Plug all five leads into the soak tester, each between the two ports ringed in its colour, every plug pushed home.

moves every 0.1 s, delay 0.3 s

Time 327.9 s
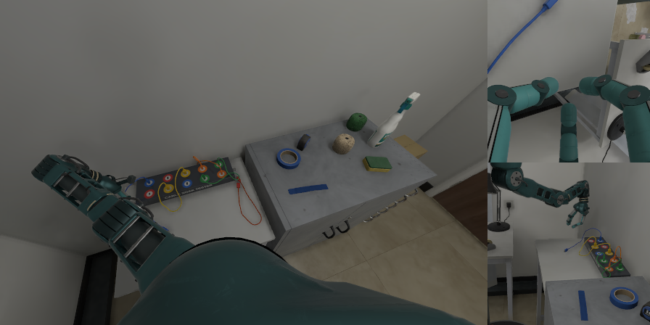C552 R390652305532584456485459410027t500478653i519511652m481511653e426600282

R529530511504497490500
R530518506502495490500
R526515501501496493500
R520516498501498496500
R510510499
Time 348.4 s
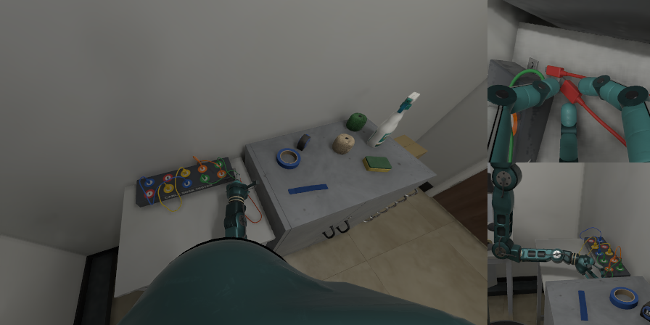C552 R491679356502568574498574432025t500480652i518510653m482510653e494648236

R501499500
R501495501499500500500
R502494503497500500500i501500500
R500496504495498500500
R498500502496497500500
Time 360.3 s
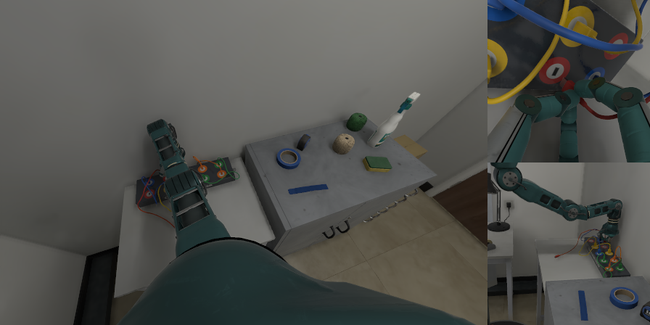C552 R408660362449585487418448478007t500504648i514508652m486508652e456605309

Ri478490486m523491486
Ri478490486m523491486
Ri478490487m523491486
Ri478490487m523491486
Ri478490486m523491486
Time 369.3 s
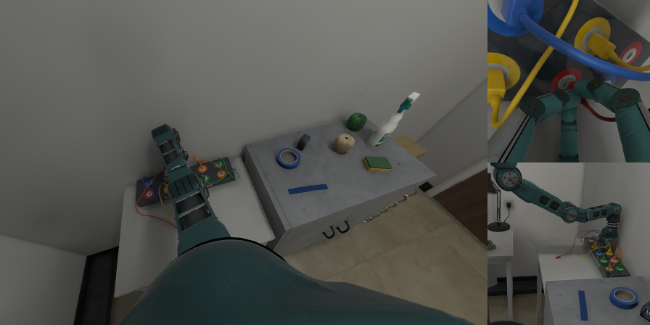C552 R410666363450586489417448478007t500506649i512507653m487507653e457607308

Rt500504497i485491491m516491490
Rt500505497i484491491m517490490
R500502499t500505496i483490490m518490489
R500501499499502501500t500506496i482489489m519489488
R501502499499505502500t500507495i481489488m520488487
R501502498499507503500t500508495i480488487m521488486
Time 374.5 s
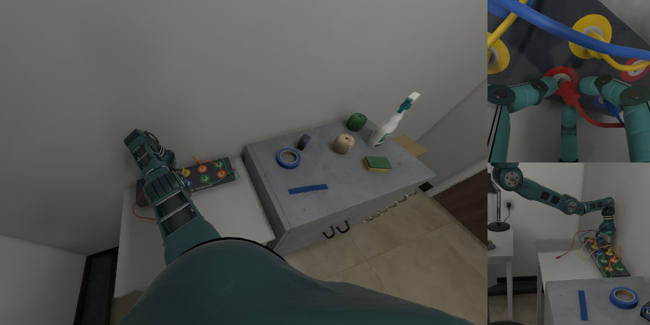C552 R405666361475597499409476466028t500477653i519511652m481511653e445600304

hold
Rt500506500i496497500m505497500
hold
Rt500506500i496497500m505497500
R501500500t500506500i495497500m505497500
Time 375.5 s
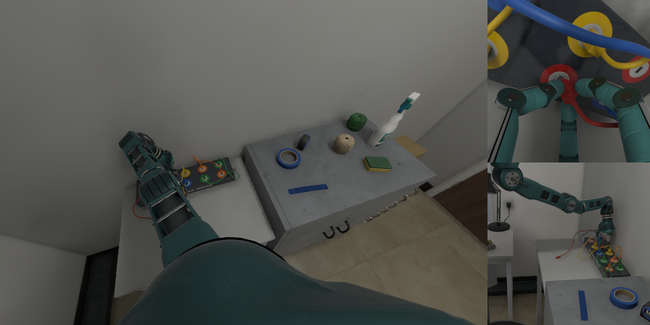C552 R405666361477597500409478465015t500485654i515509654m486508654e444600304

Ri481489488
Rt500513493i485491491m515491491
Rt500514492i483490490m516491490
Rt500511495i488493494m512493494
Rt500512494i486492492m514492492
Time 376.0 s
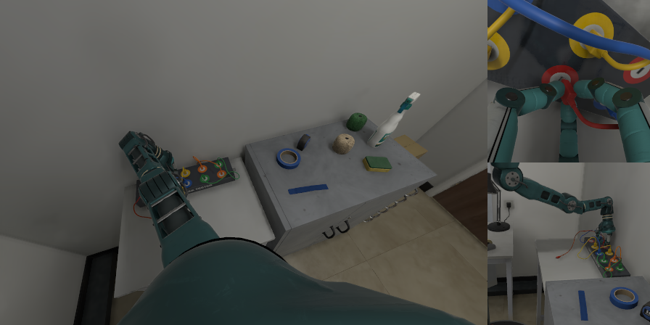C552 R405666361477597500409479465011t500486652i513507652m488507652e444600304

Rt500514493i484491491m516491491
Rt500513494i486492492m514492492
Rt500514493i484491490m516491490
Rt500515492i482490489m517490489
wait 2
R500500500499500501500
R501501500497501503500
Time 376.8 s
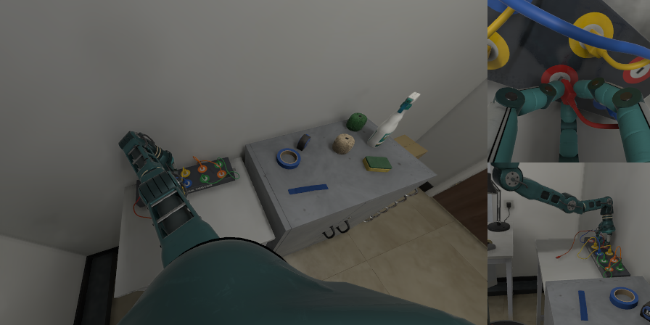C552 R405666361477597500409479465011t500486652i513507652m488507652e444600304

R502502501496503505500
R502502502495504506500
R502502502494504507500
R503502502494504507500
R502502502495503507500t500513493i484490491m515491491
R502502501496503506500t500515492i483489489m517490489
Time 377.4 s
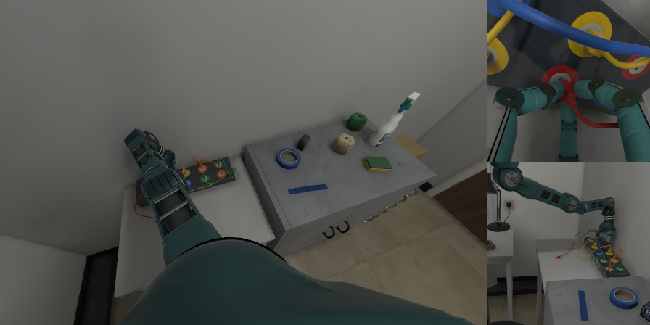C552 R406666362470595496409470471011t500487652i513507652m488507652e447598307

hold
hold
hold
R499503500499499500500t500521488i476485483m524486483
R499503500499498500500t500522487i474484481m525485481
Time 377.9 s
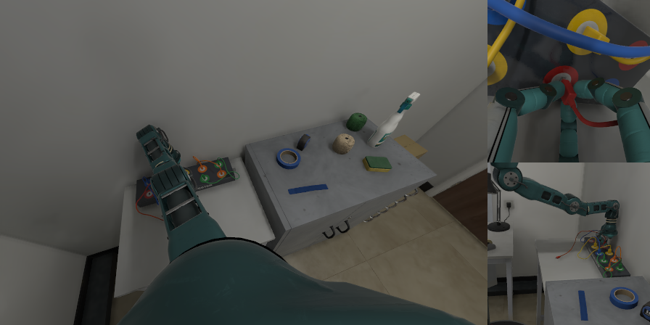C552 R406666362461592491411460477011t500487652i513507651m489507652e450599309

R500504499500498500500t500523487i474484481m526485481
R500506499
R500508498500499500500
R500509498
R500511498
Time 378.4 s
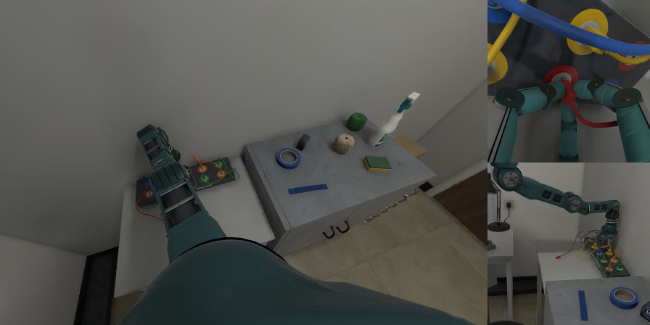C552 R406666363461591490412460475010t500487652i512507651m489506651e449597309

R500513498
hold
hold
R499510498499501498500
R499507497499502498500
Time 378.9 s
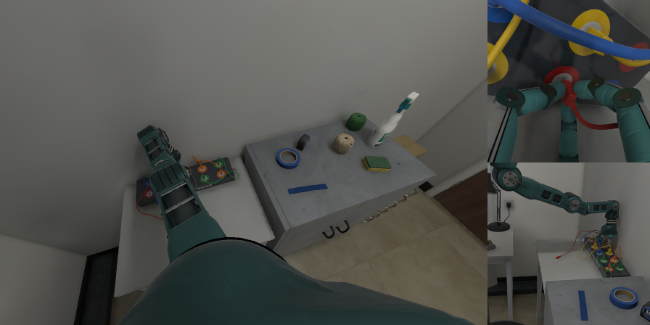C552 R406666363460591491412459475010t500488652i512507651m489506651e449597310

R499505497500503497500
R499504498500504497500
R499504498500504497500
R499504498500503498500
hold
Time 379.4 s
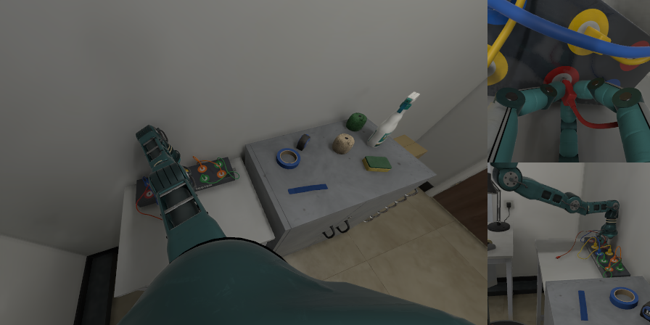C552 R406666363463592493410462479010t500487652i512507651m489506651e448597309

hold
hold
R500505498500500500500
hold
R500506498
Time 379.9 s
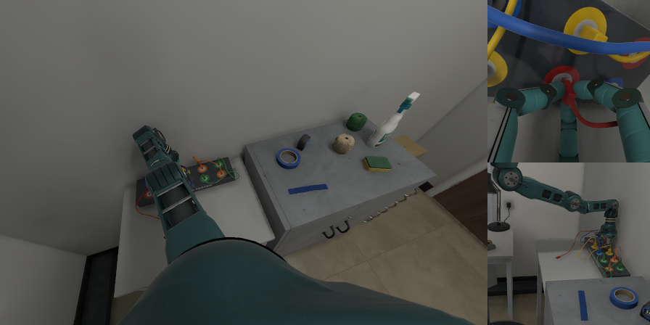C552 R406666362464593494409464482009t500487652i512507651m489506651e448596309

R499507498e499502500
R499508498e499504500
R500510498m526485481e500507500
R500512498e500507500
R499513498499500499500e500506499
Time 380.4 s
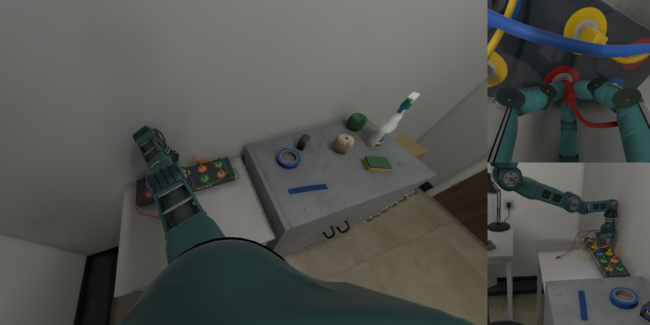C552 R406666363464593495409464482009t500487652i512507651m489506651e448597309

R499514498t500522487e499505498
R500515498e500507499
R500516498e500507499
R500516498
R500515498
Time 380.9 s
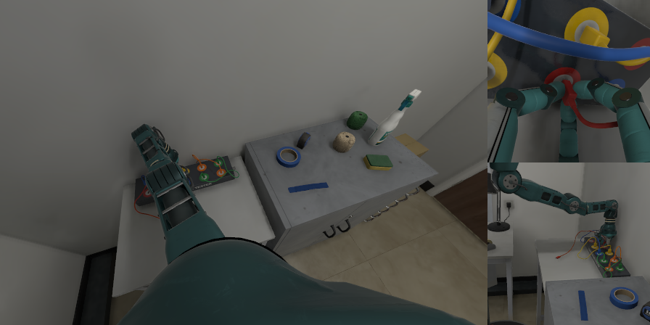C552 R406664363464593496408464482009t500488652i512507651m490506651e447596310

hold
hold
hold
R500511498t500520488i476486483m523487483
R500507499t500510494i485492491m513492491
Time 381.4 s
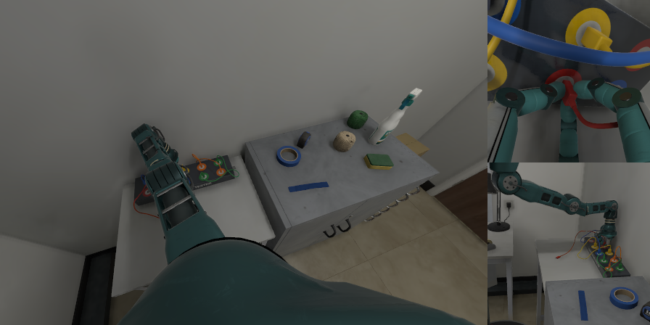C552 R406664364464593496408464482009t500488651i512507651m490506651e447596310

R500504500t500498499i499499499m499500499
R500502500t500493501i505503502m493504502
Rt500493502i505503502
R501500500t500494502i505503502m494504503
R501497501t500496501i502501500m498501501
R502493501
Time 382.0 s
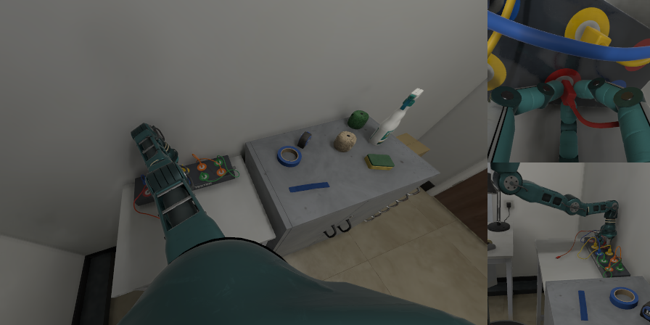C552 R406664362465593494408464482017t500483652i515508652m486508651e448596309

R504486501t500499500
R506482501t500501500
R506478502
R506478501
R503486501
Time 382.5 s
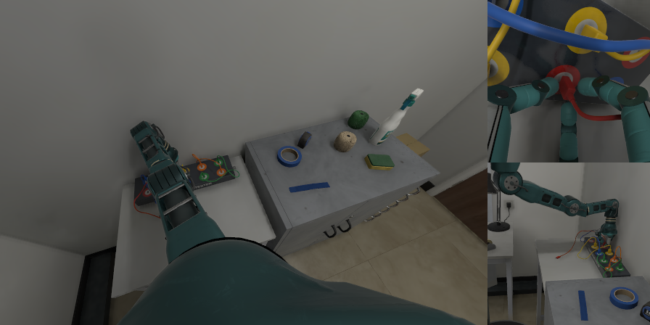C552 R408660363465593494408464482024t500479653i517510652m482510653e449599308

R501496500
hold
Ri499500500
R500499500
R500495500e500496500
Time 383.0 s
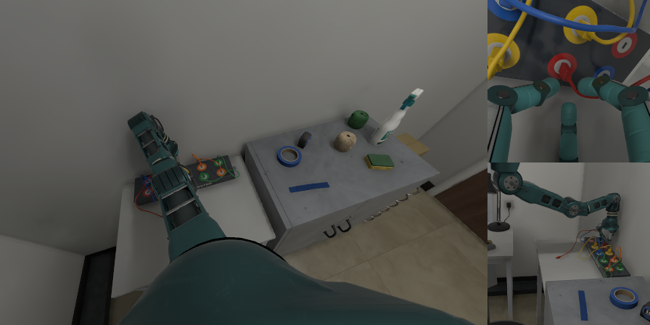C552 R410653363465593494408464482024t500480653i518510652m482510653e450599308

R500488500e500489500
R500482500e500483500
R500483500e500482500
R500490500e500488499
hold
hold
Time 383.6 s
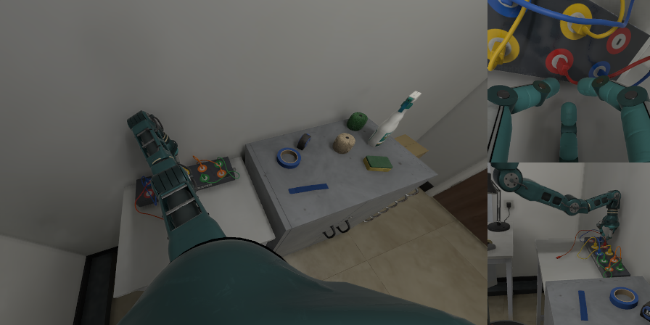C552 R409652363465593494408464482024t500480653i517510652m482510653e450598308

hold
hold
R501499496500496499500
R501499493499492498500
R501500490498488496500
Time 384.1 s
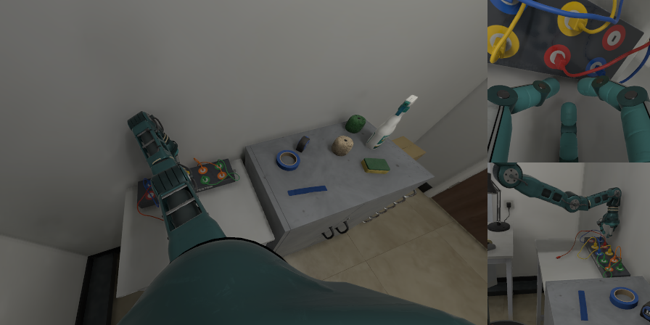C552 R409652363465593494408464482024t500480653i517510652m482510653e450599308

R501500488498485495500
R502499486498484494500
R503499486497484494500
R503499485496483494500
R503499485496483494500
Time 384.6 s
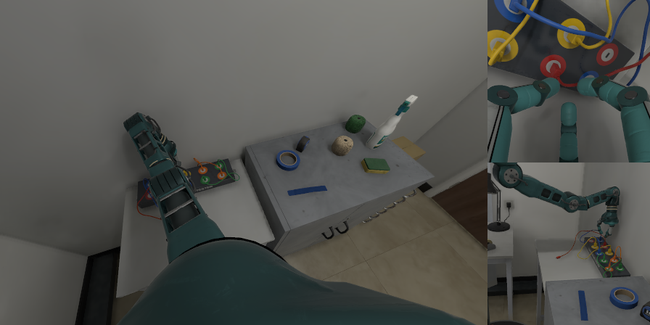C552 R410652357474595485412470462023t500480653i517510652m482510653e448600306

R503499485496483494500
R503499485496483494500
R503500484495484494500
R503501484495484493500
R503503483495484493500
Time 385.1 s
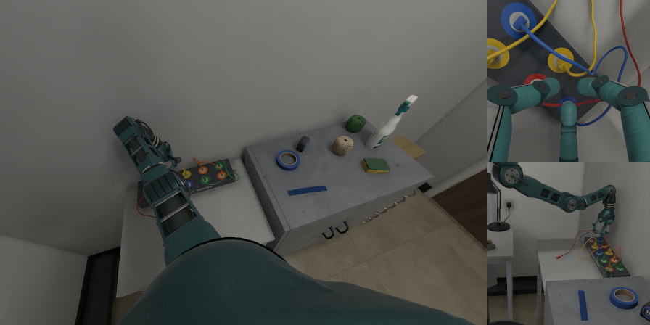C552 R412652350490596473424475440023t500480653i517510652m482510653e445602303

R503506482495484493500
R503510479495484493500
R504513477495484493500
R504515476494484493500
R504516475494484493500
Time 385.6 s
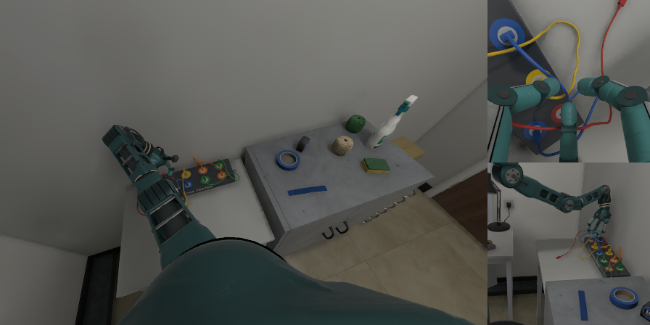C552 R414653340512593464442477422024t500480653i517510652m482510653e442605298

R504516475495484493500
R504514475495484493500
R504512476495484493500
R504511476495484494500
R505510477495484494500
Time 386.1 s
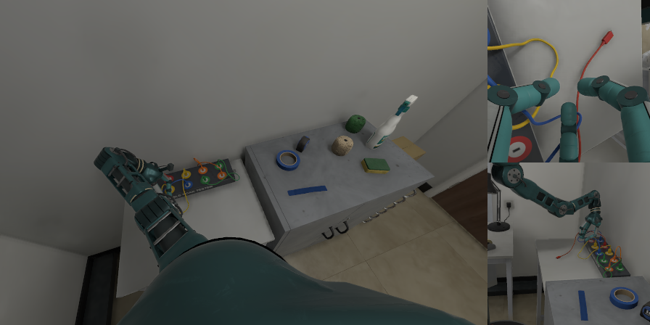C552 R417661327535586462464475410023t500480653i517510652m482510653e440614288

R506510479495484493500
R506511481495485493500
R505512483496487494500
R504513487497489495500
R503514491497492497500
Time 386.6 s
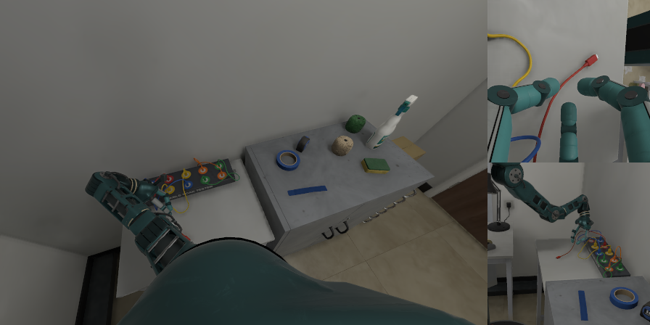C552 R421668314557576469491468406023t500480653i517510652m482510653e441621278

R502510495498496498500
R501503499
hold
hold
hold
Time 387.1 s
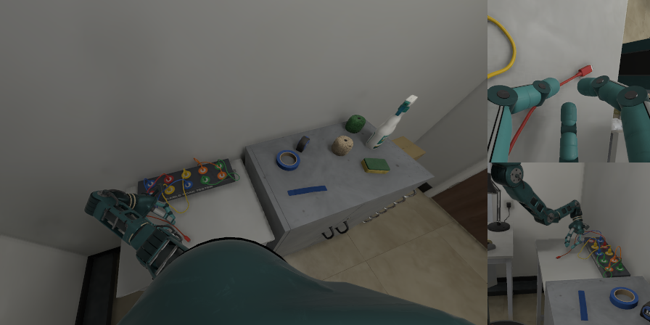C552 R422673310565571474501465406023t500480653i517510652m482510653e442624274

R500495500e501495500
R500487500e501487500
R500479500e500481500
R500475500e500480500
R500476500e500481500
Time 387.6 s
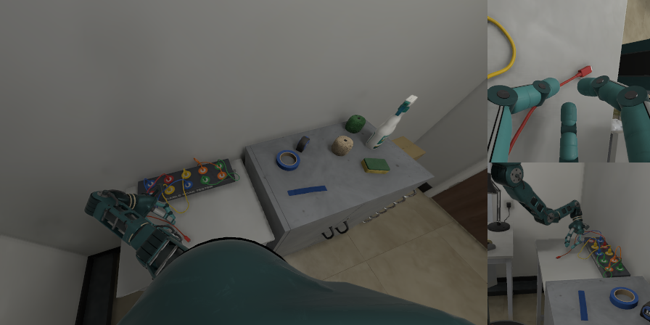C552 R422672310565571474501465406023t500480653i517510652m482510653e442623274

R500480500e501481500
R500485500e501481500
R500492500e500485500
Re500493500
hold
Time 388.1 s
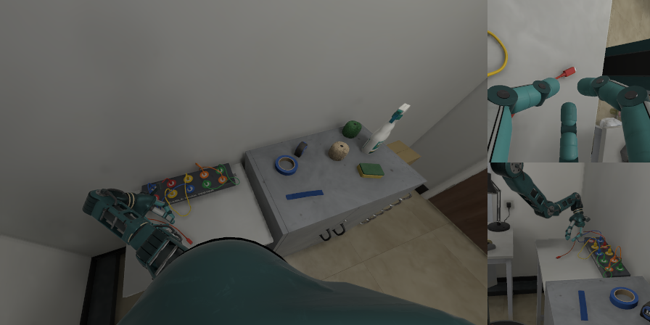C552 R422671310565571474501465406023t500480653i517510652m482510653e442624275

hold
hold
R506506496499504499500
R512513492498508498500
R517519489498511496500
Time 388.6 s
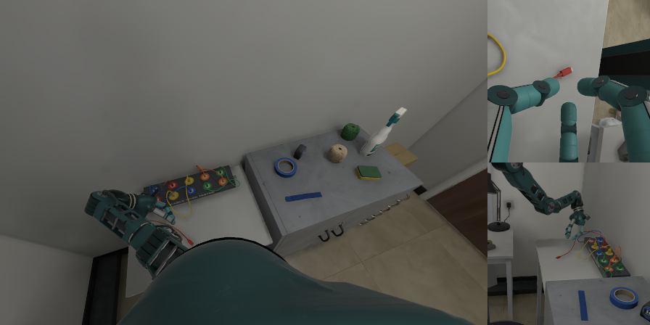C552 R422673310565571474501465406023t500480653i517510652m482510653e442624275

R520522487497513495500
R522524485497514495500
R521525485497513495500
R516524487498509496500
R511520491499505498500
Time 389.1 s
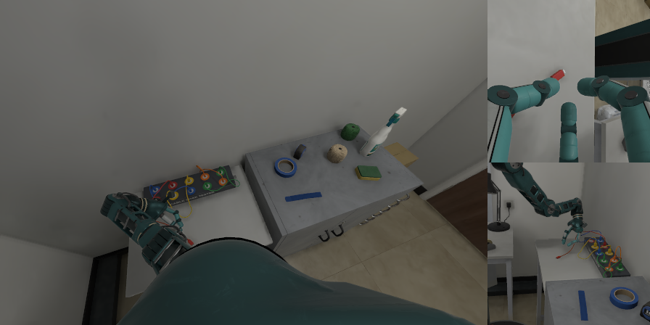C552 R431682303563565457479461410023t500480653i517510652m482510653e445626276

R506512496
R502504499
hold
hold
R501506499
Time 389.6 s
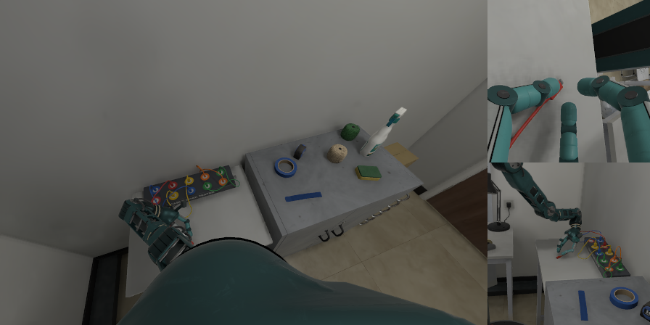C552 R436691299561562450469460413023t500480653i517510652m482510653e447627276

R502511498501500500500
R501513498
R501512499
R500509500
R500506500
hold
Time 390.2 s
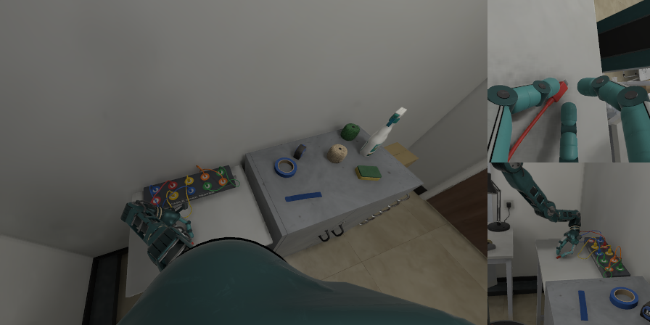C552 R437695298561562451469461413023t500480653i517510652m482510653e446626277

hold
R500503500500500500500t500502500i498499500m502499500
Rt500504500i496497500m504497500
R500502500
Rt500501501i495497500m501499500
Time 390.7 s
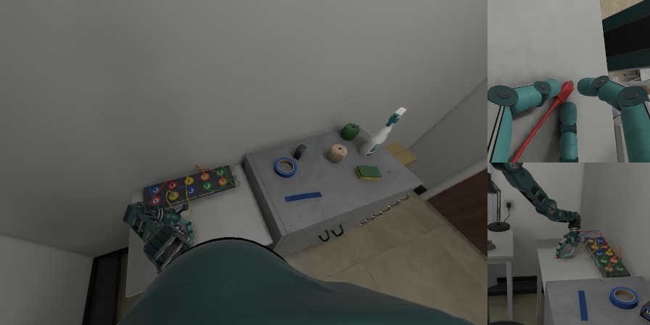C552 R437697298561562451469461413022t500481652i517510652m483510652e444625278

Rt500498501i495497500m499501500
Rt500498500i495497500
Ri495497500
Ri495497499
Rt500499500i499499499m501500500
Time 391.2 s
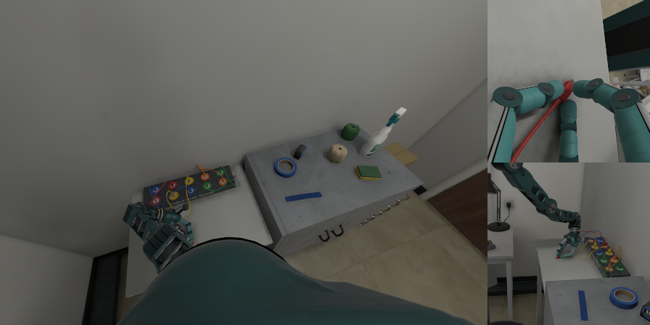C552 R437697298561562451469461413013t500485652i510506653m486508652e444625278

Rt500506498i492496495m508495496
Rt500512495i486492490m516491491
Rt500516492i482490486m520488487
Rt500510495i493496495m513492492
Rt500510495i494497496m514492492
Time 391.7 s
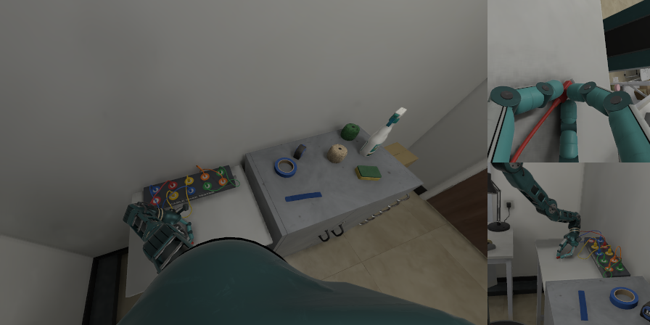C552 R437697298561562451469461413005t500485651i503502650m487507652e444625278

R500501500t500512494i493496495m516491490
Rt500514493i491495494m518489489
Ri490494493m519489488
Rt500514492
hold
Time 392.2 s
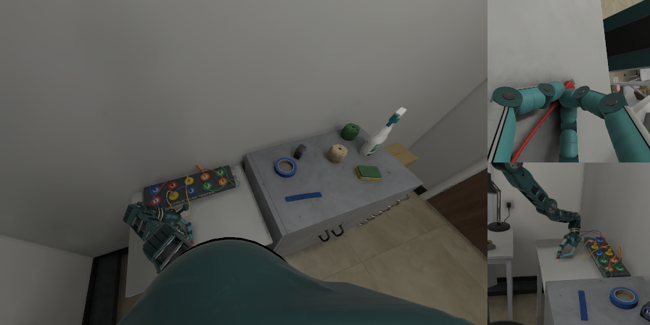C552 R437697298561562451469461413003t500486651i498499647m488507651e444625278

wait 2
R500499500
R500497500
R500493500t500512494i493496494m515490490
R500490500t500509496i496498497m512492493
R500487499m512492493
R501487499m512492492
R500491500t500510495m512492492
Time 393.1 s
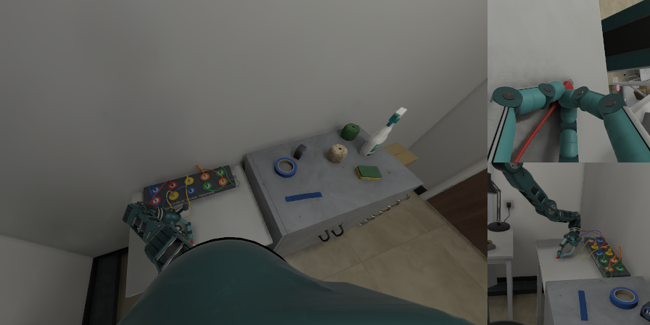C552 R437695298561562451469461413004t500486651i497498646m488507651e446627276

hold
hold
hold
hold
R498497502502499503500
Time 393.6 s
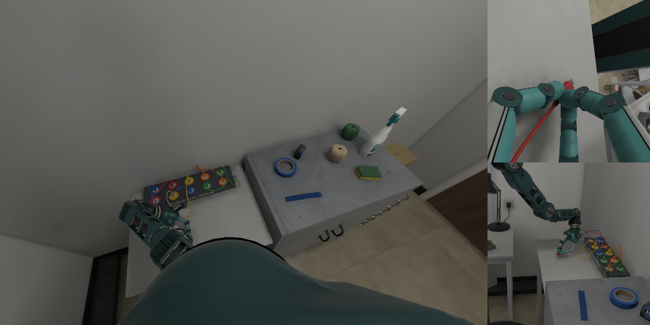C552 R437691298561562451469461413004t500486651i498499646m488507651e448629275

R495494504505498506500
R493491506508497509500
R492489508510496512500
R492487508511496513500
R492486508512496514500
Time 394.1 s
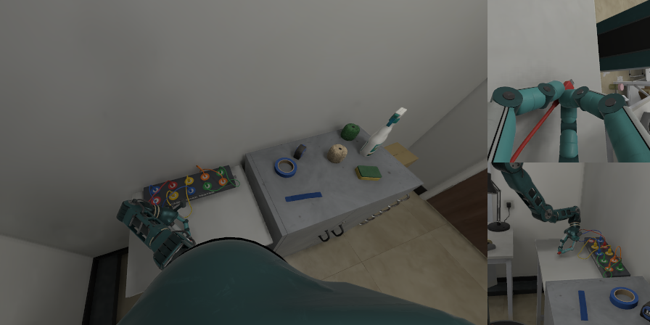C552 R435689300557570457475465410004t500486651i498499646m488507651e451632272

R492487508512496515500m512492493
R493488508511496515500m512492493
R493488508511496515500m512492493
R494488507511497515500m512492493
R494489506511497515500m512491493
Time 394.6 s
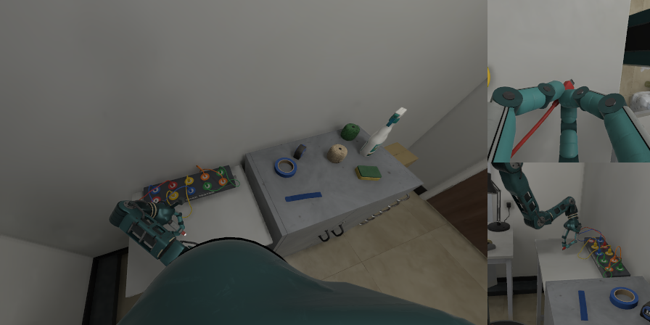C552 R430683305537590479489481402004t500486651i498499646m488507652e461639265

R494490506512496515500m512491493
R495490506512496514500m512491493
R496491506512496514500m512491492
R496492506512496515500m512491492
R496492505512496515500m512491492
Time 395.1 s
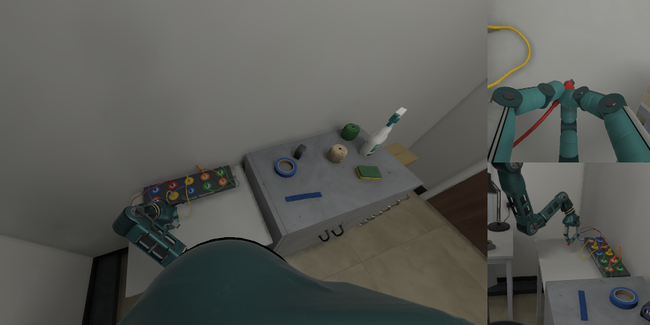C552 R426677309512599502498502400004t500486651i498499647m488507652e471644258

R496492505512496514500m512491493
R496493505512495514500m512491493
R496494504513495513500m512491493
R497495504514495513500t500511494i495497496m513491491
R497496505514495513500t500510495i496498497m512491492
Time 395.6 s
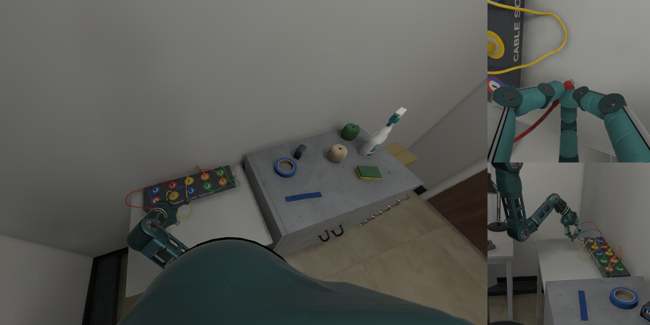C552 R423672313481595526503527404004t500486651i498499647m488507652e484648250

R497496505514495512500t500511494i495497496m513491491
R496496504515495512500t500510495i496498497m512491493
R496498504516495511500m512491493
R496499504516495510500i495497496m513491492
R495498504516495509500i496498497m512491492
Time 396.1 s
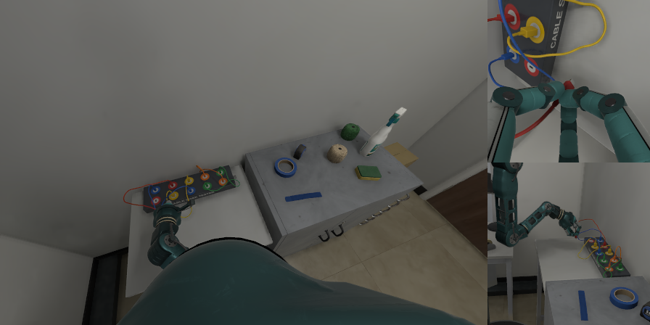C552 R420669316461580545503550413004t500486651i498499646m488507651e498648241

R494498506514494508500m512491492
R493498508513492507500m512491492
R492498511511490506500m512491493
R490497513508487504500m512491493
R489497516505485502500m512491492
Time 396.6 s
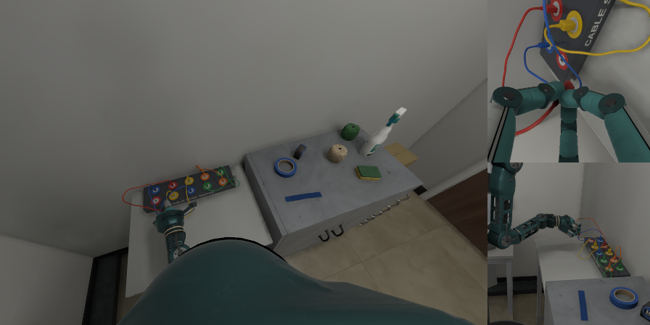C552 R417668320442557559503574432004t500486651i498499646m488507652e504647236

R489497517502484499500m512491492
R489498518501483498500m512491492
R488498518500483497500m512491493
R489498518498483495500m512491493
R489499517496483492500m512491492
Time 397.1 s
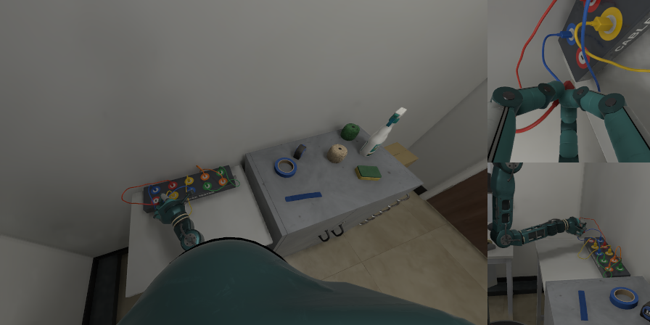C552 R410666329427553544521578441004t500486651i498499646m488507652e497648239

R490500514493487489500m512491492
R490500512491491488500i495497497m513490492
R491499510490495487500t500512494i493496495m515489491
R492499509490499487500t500514492i491495493m517488488
R494499507491502489500t500515492i490495492m518488488
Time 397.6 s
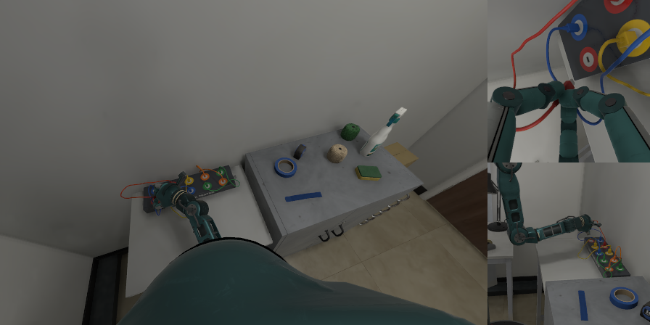C552 R405667336428567521545567441004t500486651i498499646m488507652e486647256

R495499505493502492500t500510495i496498497m512491492
R497500502496501496500m511491493
Rm512491492
Rm512491492
Rm512491492
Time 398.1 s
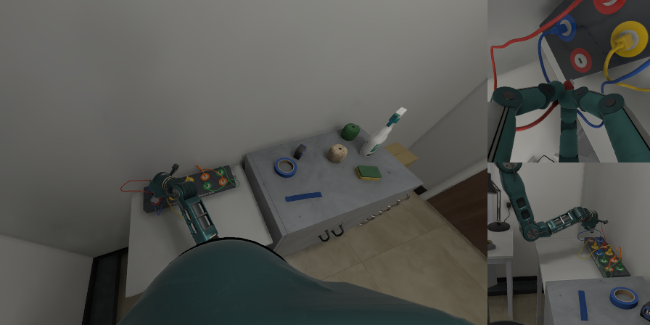C552 R403667339441580510555549432004t500486651i497498646m488507652e480644266

Rm512491492
Rm512491492
R498505503498498499500m512491492
R495511506495496497500m512491492
R492517508492494496500m512491492
R490520509491492496500m512491492
